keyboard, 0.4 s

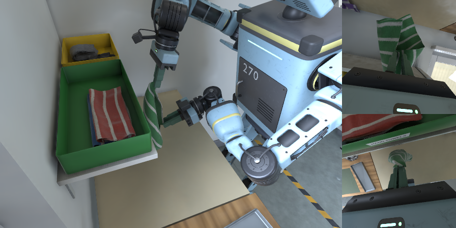R -41 362 581, -23 97 -9, -36 0 93, 2. L -14 545 588, -89 37 -29, 31 0 -95, 14. Base. Camera 1553, 1 65 76, 100 -1 0

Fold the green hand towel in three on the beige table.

R> x2 L> a4 r1 s2 x4
